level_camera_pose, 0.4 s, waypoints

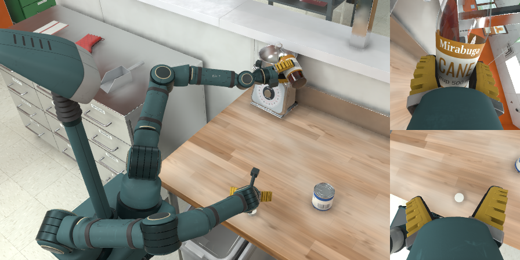R 112 1199 1005, 16 70 70, 97 0 -22, 87. L 316 1012 1493, 97 0 26, 7 -97 -25, 60. Camera 1331, -5 66 75, 100 7 0
R528800501516570570597500478087 L579753623597500526507403475060

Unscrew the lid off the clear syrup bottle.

L579750623597501525503400491050
